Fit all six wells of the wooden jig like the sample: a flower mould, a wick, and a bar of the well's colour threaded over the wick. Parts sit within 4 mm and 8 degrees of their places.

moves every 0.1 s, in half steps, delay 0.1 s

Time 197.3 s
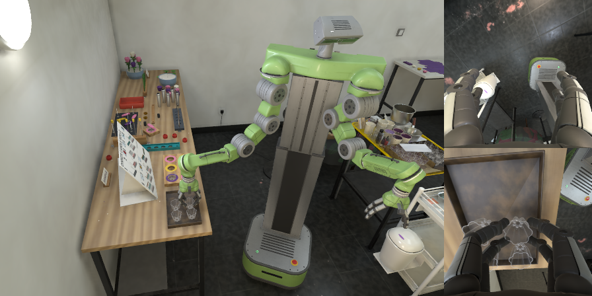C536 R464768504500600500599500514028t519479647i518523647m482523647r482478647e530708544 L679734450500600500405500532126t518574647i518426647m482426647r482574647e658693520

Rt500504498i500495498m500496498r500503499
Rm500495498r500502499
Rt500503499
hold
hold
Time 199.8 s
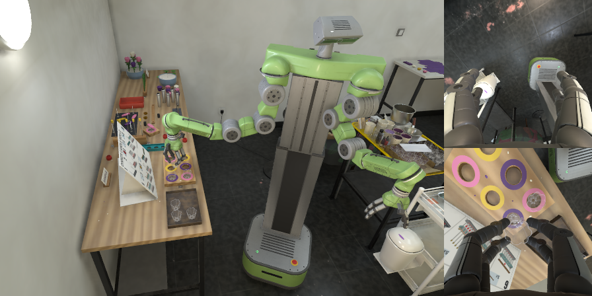C536 R438746562501600499583499444027t519479647i518522646m482522646r482478646e513696563 L679734450500600500405500532126t518574647i518426647m482426647r482574647e658693520

R470526568501520502500
R477530552501516502500
R487536533501510502500
R494536517
R499532505
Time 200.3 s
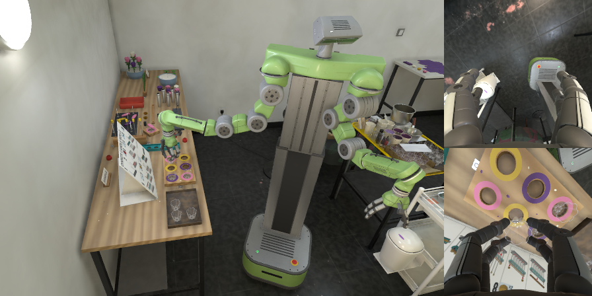C536 R431755576501600499574499432027t519479647i518522646m482523646r482479646e508696568 L679734450500600500405500532126t518574647i518426647m482426647r482574647e658693520

R501520502501500502500
R503510501
hold
hold
hold
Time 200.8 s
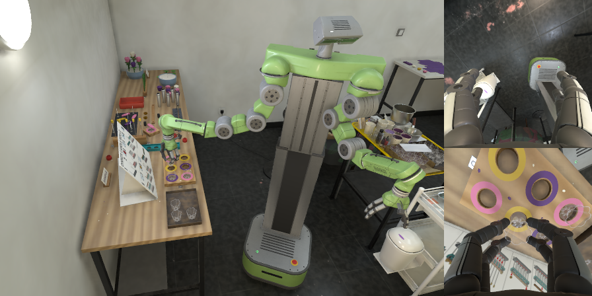C536 R431759577500600500574500432027t519479647i518522646m482523646r482479646e508697568 L679734450500600500405500532126t518574647i518426647m482426647r482574647e658693520

R503508498
R503518498
R503528501
R501530502
R503526501
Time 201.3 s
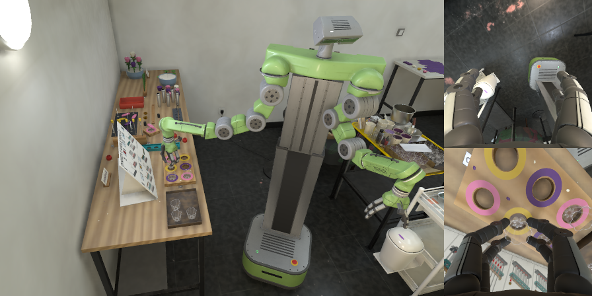C536 R431765576500600500574499432027t519479647i518522646m482523646r482479646e508698568 L679734450500600500405500532126t518574647i518426647m482426647r482574647e658693520

R503516501
R503508501
hold
hold
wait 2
Rt500501500i500498500m500498500r500501500
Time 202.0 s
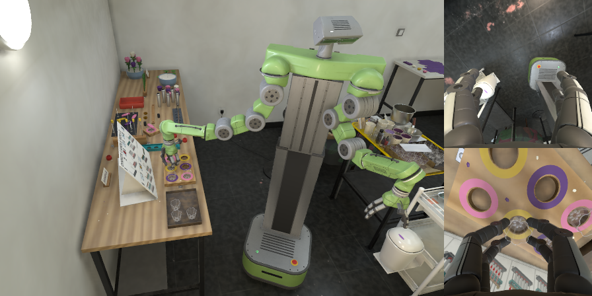C536 R431767576500600500574500432028t519478647i518522647m482523647r482478646e508699568 L679734450500600500405500532126t518574647i518426647m482426647r482574647e658693520

Rt500499500i500499500m500499500r500501500
Ri500501500m500501500r500499500
R503500501t500498500i500502500m500502500r500498500
Rt500498500i500503500m500503500r500497500
Rt500497500i500503500m500503500r500497500
Rt500492500i500507500m500507500r500492500
Rr500494500
Rm500504500r500495500
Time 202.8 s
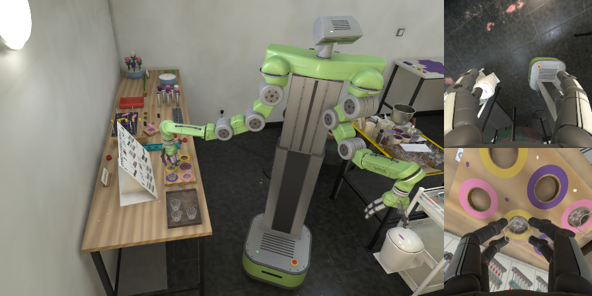C536 R431767576500600500574500432040t519472647i518528647m482528647r482472647e508699568 L679734450500600500405500532126t518574647i518426647m482426647r482574647e658693520

hold
hold
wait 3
R503484501
R503470498
R503456494500498500500
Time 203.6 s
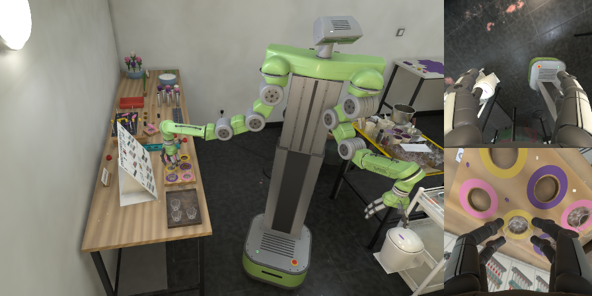C536 R431765576500600500574500432046t519469647i518531647m482531647r482469647e508699568 L679734450500600500405500532126t518574647i518426647m482426647r482574647e658693520

R504448484500496500500
R509452463500490500500
R512462440500484500500
R514470420500480500500
R515476406499476498500
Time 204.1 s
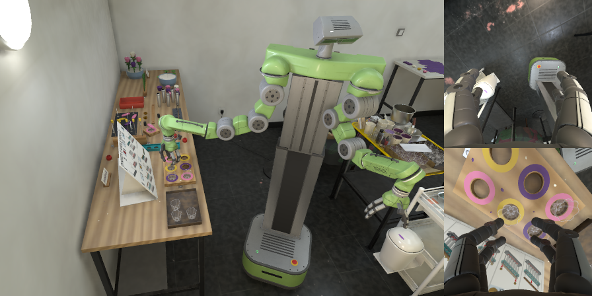C536 R433754566499600500579501439046t519469647i518531647m482531647r482469647e511697563 L679734450500600500405500532126t518574647i518426647m482426647r482574647e658693520

R519486400499472498500
R521492396500470500500
R521496396500472500500
R521496396499472498500e507506459 Le500498500
R522498398497472499500
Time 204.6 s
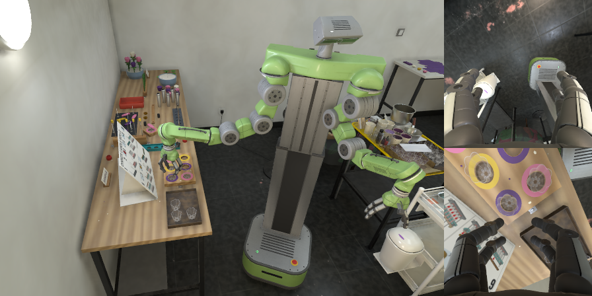C536 R438752538500600501592500462046t519469647i518531647m482531647r482469647e513698552 L679734450500600500405500532126t518574647i518426647m482426647r482574647e657693520

R523502399498472501500
R524506405500472500500
R523510411499476498500
R520514422497480499500
R517516437498482501500
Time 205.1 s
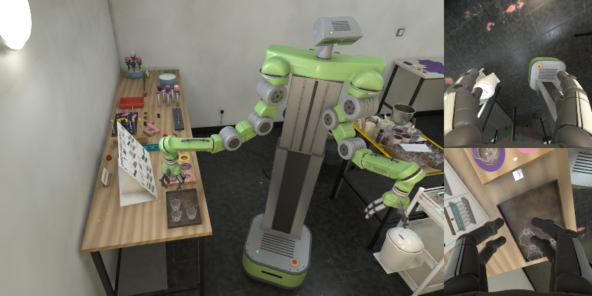C536 R444753512500600500599500485046t519469647i518531647m482531647r482469647e514698541 L679734450500600500405500532126t518574647i518426647m482426647r482574647e657693520

R513516451498486501500
R511518464498490501500
R509518476500492500500
R505514485
R503508494
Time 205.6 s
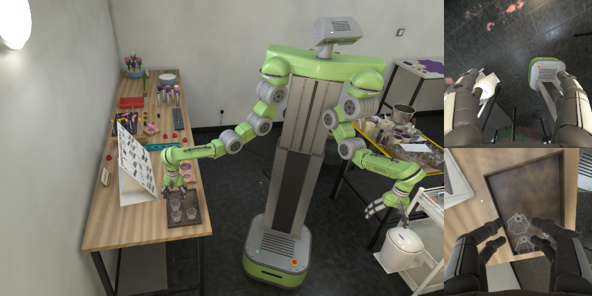C536 R447759501500600500600500496046t519469647i518531647m482531647r482469647e514698537 L679734450500600500405500532126t518574647i518426647m482426647r482574647e657693520

R502500499498500501500
hold
hold
R501504502
R501512502
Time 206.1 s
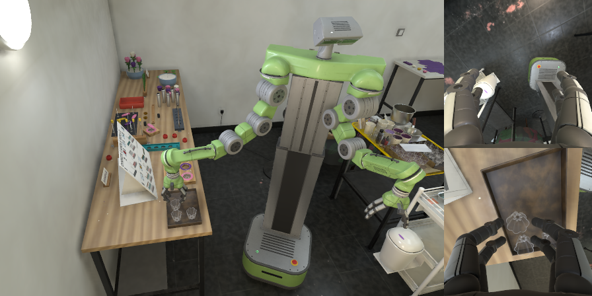C536 R447760500500600500600500496046t519469647i518531647m482531647r482469647e514698537 L679734450500600500405500532126t518574647i518426647m482426647r482574647e657693520

R501520502
R501526502
R501526502
R502524503
R501516502
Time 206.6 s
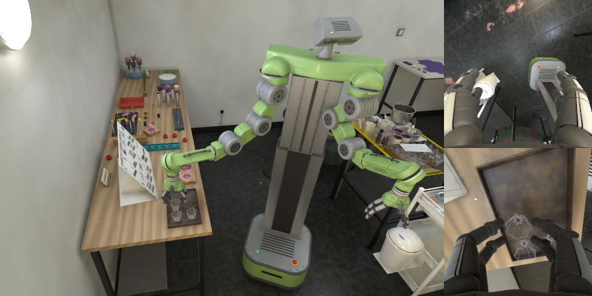C536 R446766500500600500600500496046t519469647i518531647m482531647r482469647e514700537 L679734450500600500405500532126t518574647i518426647m482426647r482574647e657693520

R503512501
hold
hold
hold
hold
hold
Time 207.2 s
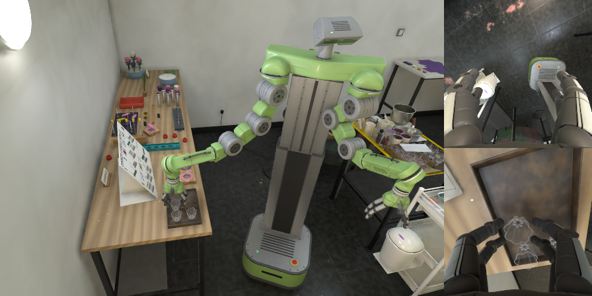C536 R446768501500600500600500496046t519469647i518531647m482531647r482469647e514700537 L679734450500600500405500532126t518574647i518426647m482426647r482574647e657693520

Rt500506500i500495500m500495500r500505500
hold
Rt500506500i500495500m500495500r500505500
Rt500506500i500495500m500495500r500505500
Rt500506500i500495500m500495500r500505500
Rt500506500i500495500m500495500r500505500
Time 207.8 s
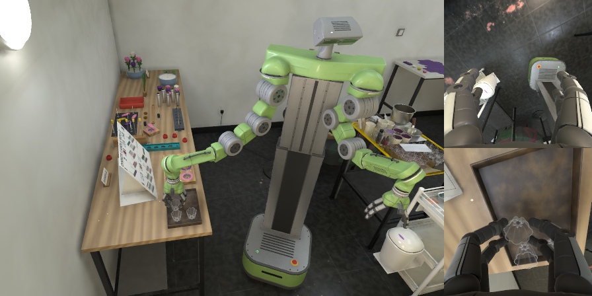C536 R446768501500600500600500496030t519478647i518524647m482524647r482476646e514700537 L679734450500600500405500532126t518574647i518426647m482426647r482574647e657693520

Rt500501500i500494500m500499500r500505500
Rt500502499i500498499m500498499r500501500
Rt500504499i500496499m500495499r500503499
hold
Rt500504499
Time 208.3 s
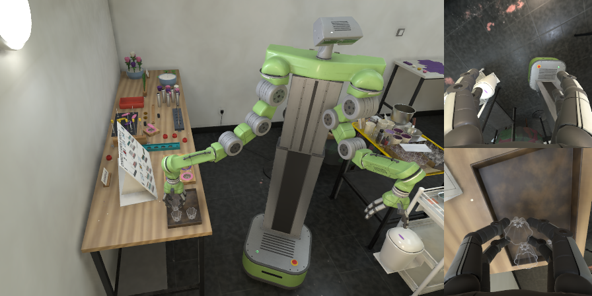C536 R446768501500600500600500496026t519480647i518522647m482523647r482478647e514700537 L679734450500600500405500532126t518574647i518426647m482426647r482574647e657693520

Rm500496499
hold
hold
R501486502
R501472502
R501456502
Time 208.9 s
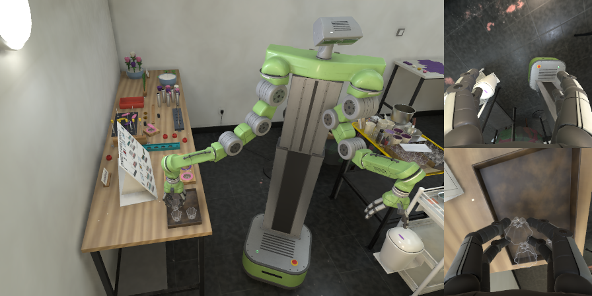C536 R446766500500600500600500496026t519481647i518522647m482522647r482478647e514700537 L679734450500600500405500532126t518574647i518426647m482426647r482574647e657693520

R504446502
R505436509
R504432519500502500500
R506444538500508500500
R509460560501512497500
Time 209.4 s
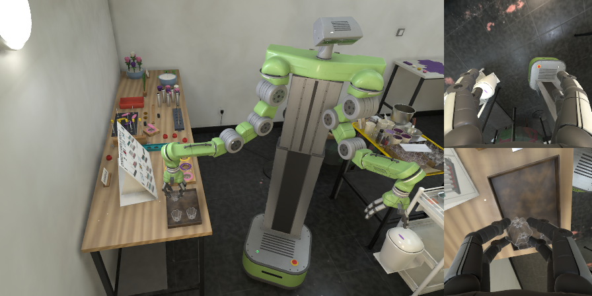C536 R447750505499600500600501494025t519481647i518522647m482522647r482478646e516697539 L679734450500600500405500532126t518574647i518426647m482426647r482574647e657693520

R512470581501516497500
R511474593500520500500
R512480601500522500500
R511484604502524499500
R509492605502526499500
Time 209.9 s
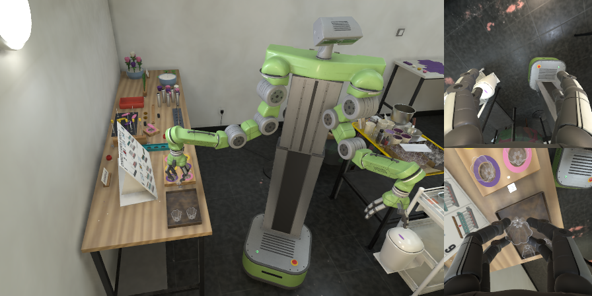C536 R449744529499600499597500475025t519481647i518522647m482522647r482478646e522697551 L679734450500600500405500532126t518574647i518426647m482426647r482574647e657693520

R507498604502526499500
R507500604502526499500
R507502604500528500500
R507508604500528500500
R507514602502528499500
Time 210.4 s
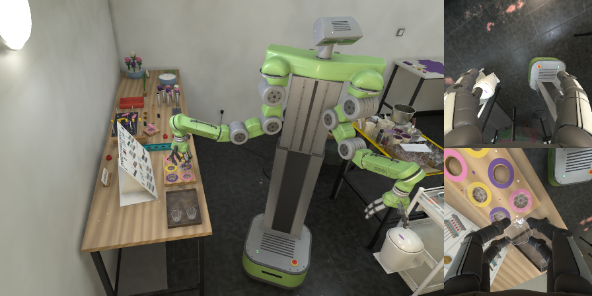C536 R450745557500600499588500452025t519481647i518522647m482522647r482478646e526699561 L679734450500600500405500532126t518574647i518426647m482426647r482574647e658693520

R508518595502526499500
R510522586500522500500
R508526571500518500500
R508530555503514501500
R506534535503510501500
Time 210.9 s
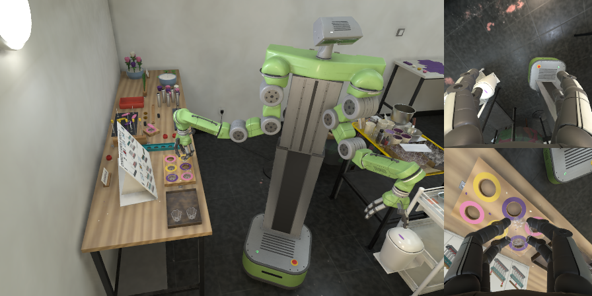C536 R452752578500600499577499436025t519481647i518522647m482522647r482478646e527702567 L679734450500600500405500532126t518574647i518426647m482426647r482574647e658693520

R504536519
R502530508
R504522502
hold
R502500499500502500500
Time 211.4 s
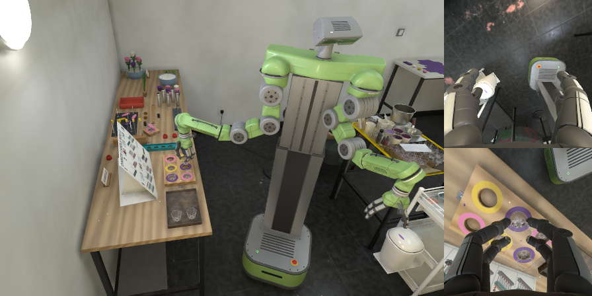C536 R452759581500600500575500434025t519481647i518522647m482522647r482478646e528704568 L679734450500600500405500532126t518574647i518426647m482426647r482574647e658693520

hold
hold
R501510502
R500520500
R502528499
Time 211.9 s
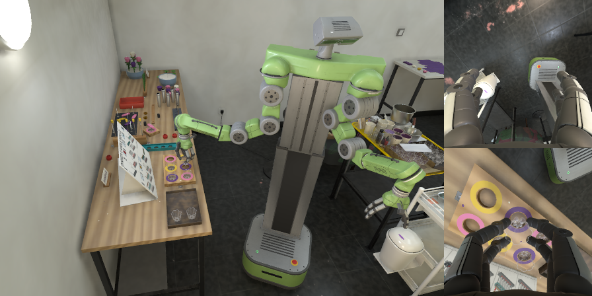C536 R452761580501600500575500433025t519481647i518522647m482522647r482478646e528705568 L679734450500600500405500532126t518574647i518426647m482426647r482574647e658693520

R500530500
R503528501
R504518502
R503510501
hold
